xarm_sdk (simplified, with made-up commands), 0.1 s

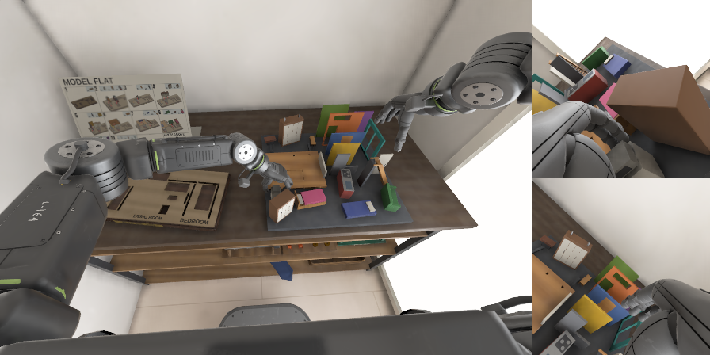R 476 -311 291, 0 0 -100, 100 0 0, 81, tips 13 -10 103, 18 89 104, 3 90 105, -11 90 102, -24 88 86. L 481 -57 64, 0 0 -100, 2 100 0, 43, tips 13 -11 104, 20 -67 105, 5 -67 105, -8 -33 56, -18 -33 51. Base. Camera 129 -6 589, 61 -3 -79, -6 -100 0
right.set_servo_cartesian([476.4, -310.9, 290.8, -179.9, -0.1, 90.0])
right.set_gripper_position(850)
right.move_thumb(12.5, -10.3, 103.3)
right.move_index(17.8, 89.0, 104.3)
right.move_middle(3.3, 89.6, 105.3)
right.move_ring(-10.6, 89.9, 102.2)
right.move_little(-23.7, 87.8, 85.8)
left.set_servo_cartesian([481.2, -57.0, 63.8, -179.9, -0.2, 178.7])
left.set_gripper_position(457)
left.move_thumb(12.7, -11.4, 104.2)
left.move_index(19.8, -67.2, 105.0)
left.move_middle(5.3, -67.4, 105.2)
left.move_ring(-8.4, -33.5, 55.9)
left.move_little(-18.0, -32.8, 50.6)
base.move(0.0, 0.0, 0.0)

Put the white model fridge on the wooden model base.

right.set_servo_cartesian([476.3, -311.0, 290.9, -179.9, -0.2, 90.0])
left.set_servo_cartesian([481.0, -57.2, 63.3, -179.9, -0.1, 178.7])
left.set_gripper_position(369)
left.move_thumb(12.7, -16.4, 104.1)
left.move_index(19.8, -62.2, 105.0)
left.move_middle(5.3, -62.4, 105.2)
left.move_ring(-8.5, -33.5, 56.0)
left.move_little(-17.6, -33.5, 50.2)
base.move(0.1, -0.2, 0.0)
